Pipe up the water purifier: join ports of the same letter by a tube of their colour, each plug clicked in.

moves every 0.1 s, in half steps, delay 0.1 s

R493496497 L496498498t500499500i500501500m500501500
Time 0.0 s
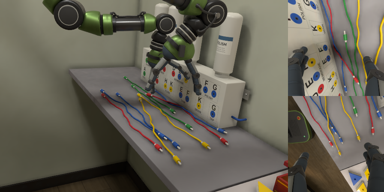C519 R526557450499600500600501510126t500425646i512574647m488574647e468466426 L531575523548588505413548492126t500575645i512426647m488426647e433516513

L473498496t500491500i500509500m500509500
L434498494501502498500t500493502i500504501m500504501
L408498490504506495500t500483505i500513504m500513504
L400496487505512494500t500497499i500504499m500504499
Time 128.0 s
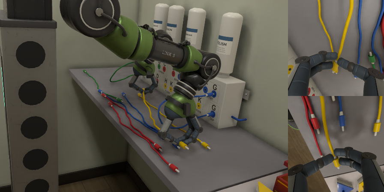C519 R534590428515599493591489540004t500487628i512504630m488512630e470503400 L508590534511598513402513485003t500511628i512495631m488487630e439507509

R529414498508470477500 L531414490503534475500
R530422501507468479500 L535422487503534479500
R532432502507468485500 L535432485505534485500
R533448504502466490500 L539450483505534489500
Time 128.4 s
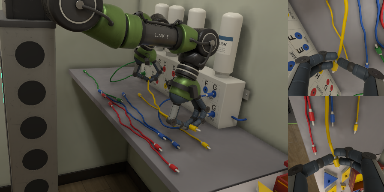C519 R539577428528596502581475554004t500487628i512504630m488512630e463501396 L513576533528595511404527504003t500511628i512495631m488487630e431506508

R534462507500466496500 L540466481508536493500
R535476510496464498500 L543480478509538500500
R538486513496462500500 L547490475509540504500
R539490516493462501500 L548494472507540508500
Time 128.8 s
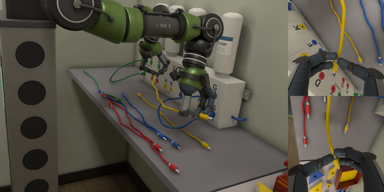C519 R545569429531595509567471568004t500487628i512504630m488512630e463501397 L520569530534594509408531525003t500511628i512495631m488487630e432506509

R538494518490462502500 L550498468507542510500
R536494521488462503500 L551498466508542512500
R536494523488462503500 L550498464507542514500
R535492525488462503500 L550498464507542514500
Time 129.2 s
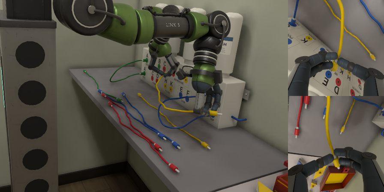C519 R551568432527596511551476583004t500487628i512504630m488512630e470503399 L528569525530595505415525547003t500511628i512495631m488487630e440507510

R534492527488462501500 L549498461506542516500
R531492528488462501500 L549498461505542518500
R529492529488464501500 L547498460505540518500
R525494527486468502500 L541498464506534516500
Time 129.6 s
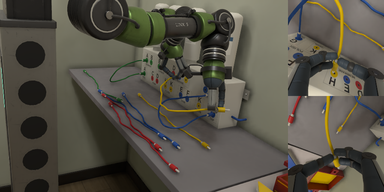C519 R557567437524597510532483593004t500487628i512504630m488512630e476505402 L537569519522597502427515567003t500511628i512495631m488487630e451506510

R521494525487474500500 L535498468506528511500
R516496518487480500500 L525498474505522509500
R509496513491486500500 L517498482503516503500
hold
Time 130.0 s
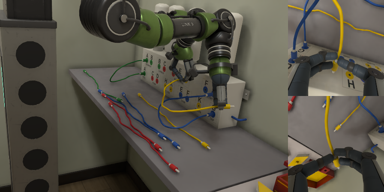C519 R561566441522597507517489598004t500487628i512504630m488512630e482506404 L543569514515599502439508578003t500511628i512495631m488487630e460505508

L503498495500504500500
R497498501498500499500
hold
hold
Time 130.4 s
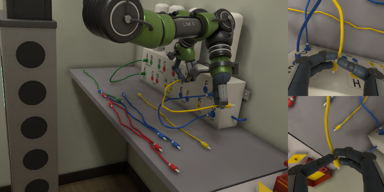C519 R562566442521598505513493599004t500487628i512504630m488512630e483506405 L544569512514599502443506582003t500511628i512495631m488487630e461505507

R498500499500500500500
B500504500
R497498501 B500514500
R497498503 B500528500
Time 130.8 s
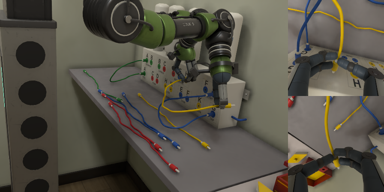C519 R562566442521598504513493599004t500487628i512504630m488512630e483506406 L544569512514599502443506582003t500511628i512495631m488487630e461505508

B499542500
B499551499
B499556499
B499556500
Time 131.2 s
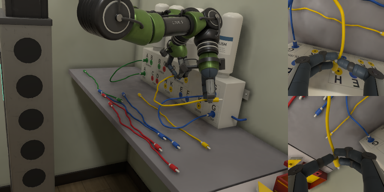C519 R554566456521598504513493599004t500487628i512504630m488512630e475506420 L537569526514599502443506582003t500511628i512495631m488487630e453505522

B499551500
B500541500
L502498492502500501500 B500529500
B500514500
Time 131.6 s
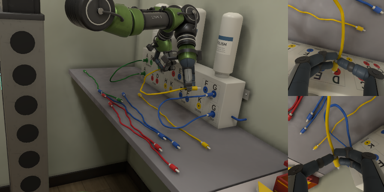C519 R542566478522598504513494599004t500487628i512504630m488512630e465506440 L525569547514599501443507582003t500511628i512495631m488487630e443505542

hold
hold
hold
L497500501
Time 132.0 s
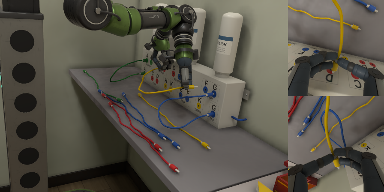C519 R542566479521598504513493599004t500487628i512504630m488512630e463506443 L524569549514599502443506582003t500511628i512495631m488487630e441505545

hold
hold
hold
hold
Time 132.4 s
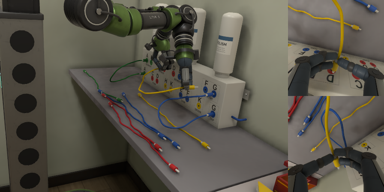C519 R542566480521598504513493599004t500487628i512504630m488512630e463506443 L524569550514599502443506582003t500511628i512495631m488487630e441505545

hold
hold
hold
hold
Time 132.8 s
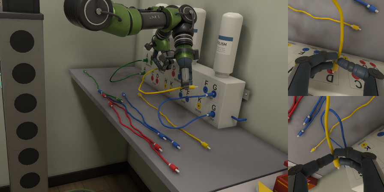C519 R542566480521598504513493599004t500487628i512504630m488512630e463506443 L524569550514599502443506582003t500511628i512495631m488487630e441505545

L497506501
R497498501 L497538501502500501500
R497496501 L497574501505500503500
R497496501 L499596502506500505500
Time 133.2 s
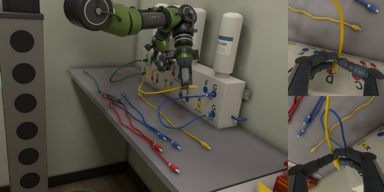C519 R542566480521598504513493599004t500487628i512504630m488512630e463506443 L524571550513599502443506582003t500511628i512495631m488487630e442504545

R497496501 L499600502t500495497i500506497
L501586503504500502500t500493496i500507496m500506497
L501568503504500502500t500492496i500508496m500507497
R495498502 L502546501t500491494i500508495m500508496
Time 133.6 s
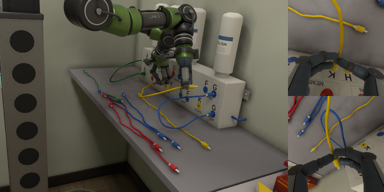C519 R542566480521598504513493599004t500487628i512504630m488512630e463506443 L525587550511599505443502582003t500511628i512496631m488487630e447503544

L501528503t500490493i500509494m500509495
L499514502t500490494i500509495m500508496
L499506502t500495497i500506497m500505498
Lt500496498i500505497m500504498
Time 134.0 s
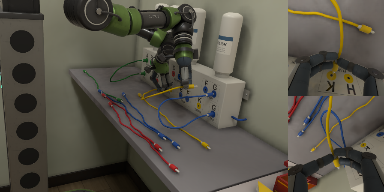C519 R541566480521598504513493599004t500487628i512504630m488512630e463506443 L525593550510599507443501582002t500511628i512496630m488488630e451502543

hold
Li500505497
L498498499
hold
R498498499
L499498497
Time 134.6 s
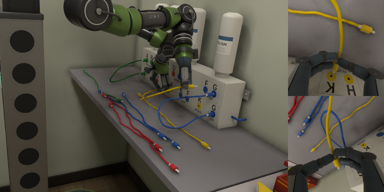C519 R541566480521598504513493599004t500487628i512504630m488512630e463506443 L525593550510599507443501582002t500511628i512496631m488488630e452502543

hold
hold
hold
L505498503500502500500
L510498507500504500500
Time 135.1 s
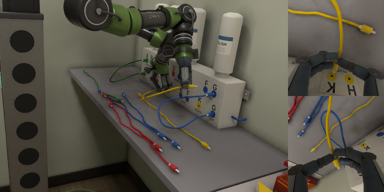C519 R541566480521598504513493599004t500487628i512504630m488512630e463506443 L525593550510599507443501582002t500511628i512496631m488488630e452502543

L515498509
L515500509
L514502509
L510504507
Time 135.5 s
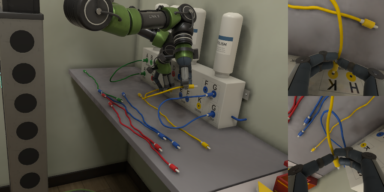C519 R541566480521598504513493599004t500487628i512504630m488512630e463506443 L528593551510599506444501583002t500511628i512496631m488488630e454501543

L510504507
L513502506
L514500509
L517498510
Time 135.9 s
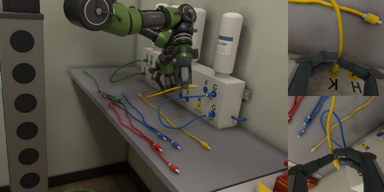C519 R541566480521598504513493599004t500487628i512504630m488512630e463506443 L530594552510599506444501583002t500511628i512496631m488488630e457499543

L523496513t500494497
L527494513t500493496i500507496m500505497
L527494513t500492496m500507497
L530492512t500490495i500508495m500508496
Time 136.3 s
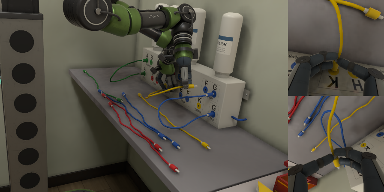C519 R541565480521598504513493599004t500487628i512504630m488512630e463506443 L532594554509599506444500583002t500511628i512496630m488487630e461498544

L525494512498504499500t500489493i500509494m500509495
L522496510501506498500t500488493i500510494m500510495
hold
L520496509
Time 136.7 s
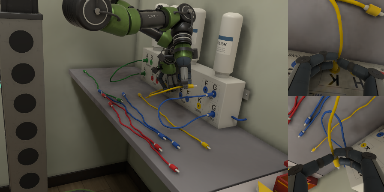C519 R541565479521598504513493599004t500487628i512504630m488512630e463506443 L533594554509599506446500584002t500511628i512496630m488488630e462497544

L511498505499498497500
L503498499498496499500
L497498497498496499500
L495498496
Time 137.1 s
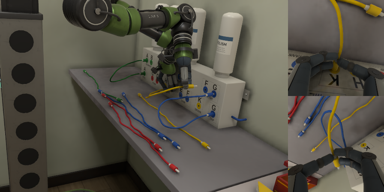C519 R541565480521598504513493599004t500487628i512504630m488512630e463506443 L533594554510599506445500583002t500511628i512496630m488488631e461498544

L495498497
L495498497
hold
Lt500492496i500508496m500507496
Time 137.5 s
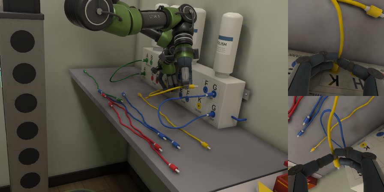C519 R541566480521598504513493599004t500487628i512504630m488512630e463506443 L532594554510599506444501583001t500510628i512496630m488488631e460498544

Lt500494497i500506497m500506497
Lt500492496i500508496m500507496
Lt500494496i500505496m500505496
L496498498t500501499i500497498m500500498
L495492497t500509501i500487500m500493500
L493484497t500511502i500484500m500491501
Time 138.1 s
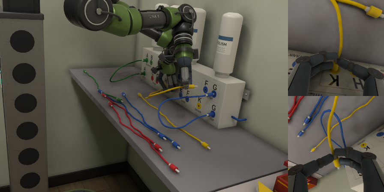C519 R541566480521598504513493599004t500487628i512504630m488512630e463506443 L532594554510599506444501583003t500511628i512495631m488488630e460498544

R498500504498498499500 L485476495498498499500t500511502i500486500m500491501
R500500509498494499500 L474468495498494499500t500505501i500492500m500495500
R503500521499488502500 L460464495496488498500
R508500535498482504500 L445464495495480497500
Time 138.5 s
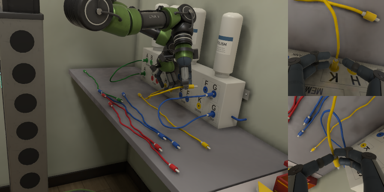C519 R541566480521598504512494599004t500487628i512504630m488512630e463506443 L530591553510599506443501582026t500522630i512480630m488479631e456500544

R512502550496474505500 L433466498491472496500
R515504562496466505500 L423470500490464493500
R516508569495462506500 L419474504488460492500
R517516572495460506500 L419478504488458492500
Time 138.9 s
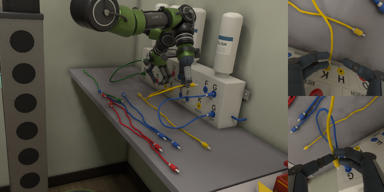C519 R543566487518598505499496600004t500487628i512504630m488512630e468507446 L521585552512599503432506573026t500522630i512479630m488479630e443504546

R516532569495462506500 L425480505489460490500
R515552562496466505500 L434482505491464491500
R514574551497472503500t500505498i500495497 L447486504492470494500
R511592538497480501500t500507496i500494496m500494497 L461490504494478495500
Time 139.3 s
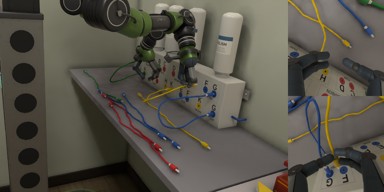C519 R546571499514599505477498597004t500487628i512504630m488512630e474507452 L508582553517599500418514555026t500522630i512479630m488479630e429506547

R509598524499486502500t500508496i500493496m500493497 L475494502497486497500
R505592513t500509495i500492495m500492496 L485496500
R504572506t500510494i500491495m500491496 L492498498500496500500
R503548503t500511493i500490494m500490495 L496498498
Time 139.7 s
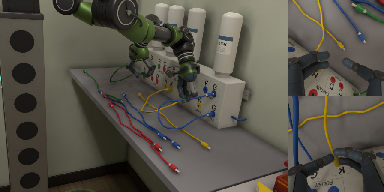C519 R548587504512599504468500595003t500488628i512504630m488512630e480506458 L503580553519598500413517546026t500522630i512479630m488479630e423507548

R502528501t500508496i500493496m500493497
Rt500505498i500496498m500496498
hold
R498500499
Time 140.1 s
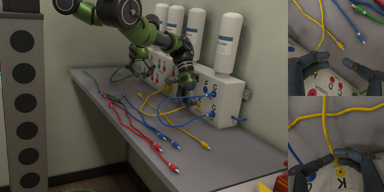C519 R548593505512599505468499595003t500487628i512503631m488511630e482506460 L503580553519598500413517546026t500522630i512479630m488479630e423507548

Ri500495497
hold
hold
hold
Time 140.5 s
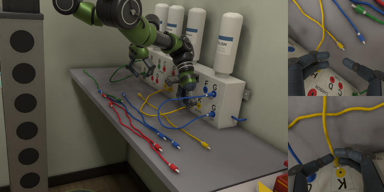C519 R548594505512599505468499595004t500487628i512504631m488512631e482506460 L503580553519598500413517546026t500522630i512479630m488479630e423507548

R505498503
R512498508500498500500
R517498510
R517498510
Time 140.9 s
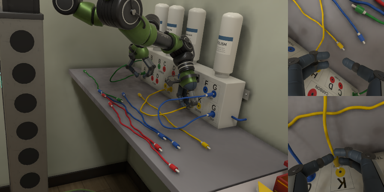C519 R549594505512599505468499595004t500487628i512504631m488512631e482506461 L503580553519598500413517546026t500522630i512479630m488479630e423507548

R515500507
R513504506
R511504505
R511502505
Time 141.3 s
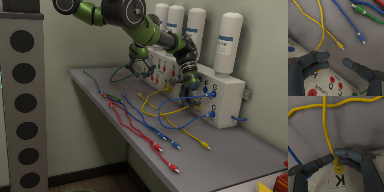C519 R552594507512599505467499594004t500487628i512504631m488512631e485505463 L503580553519598500413517546026t500522630i512479630m488479630e423507548

R513500506
R516498508
R521496512
R526494514t500507496i500494496m500494497
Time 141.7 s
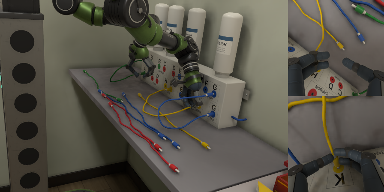C519 R554594508512599505467499594004t500487628i512504631m488512631e487504465 L503580553519598500413517546026t500522630i512479630m488479630e423507548

R526494514t500508496i500493496
R528492515t500509495i500492495m500492496
R526492514501494498500t500510494i500492494m500491495
R520496509498488499500t500512493i500491494m500490494
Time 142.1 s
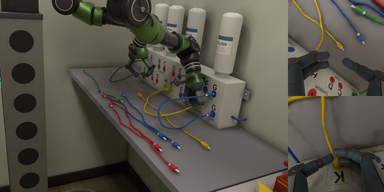C519 R556594508511599504467499594004t500487628i512503631m488512631e489504467 L503580553519598500413517546026t500522630i512479630m488479630e423507548

Ri500490494
R517496510t500512493m500490494
R508496506503502499500
R499498502503508497500
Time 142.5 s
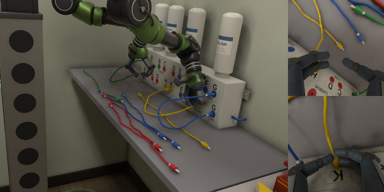C519 R556594509511599504463500593003t500488628i512504630m488512631e489504467 L503580553519598500413517546026t500522630i512479630m488479630e423507548

R494498499503508499500
R490498498
R493498497500502500500
R493498497
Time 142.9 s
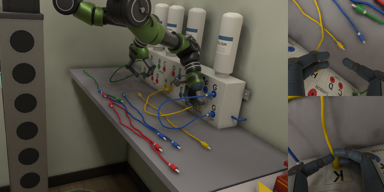C519 R556594509512599505466499594003t500488628i512503630m488512631e488504466 L503580553519598500413517546026t500522630i512479630m488479630e423507548

Rt500508496i500493496m500493496
Rm500492496
Rt500510494i500491494m500491495
Rt500511493m500490494
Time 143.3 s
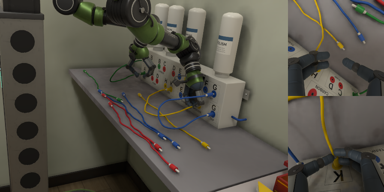C519 R556594509512599505467499594003t500488628i512503631m488511631e488504466 L503580553519598500413517546026t500522630i512479630m488479630e423507548

Rt500509494i500493495m500492495
R495498497t500502498i500502498m500499498
R495492497t500493501i500514500m500507500
R493486497t500490502i500517500m500509500
R489472495t500489502i500515500m500510500
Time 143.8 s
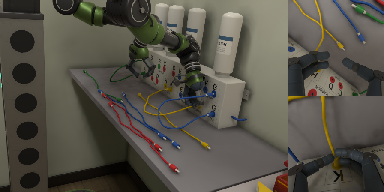C519 R556594509512599505467499594006t500487628i512507630m488513630e488504466 L503580553519598500413517546026t500522630i512479630m488479630e423507548

R488456492t500494501i500508500m500506500
R485436489498504499500i500503500m500502500 L496500498499498497500
R484416482500508500500 L494502499497496497500
R480404471500516500500 L490504498498490495500
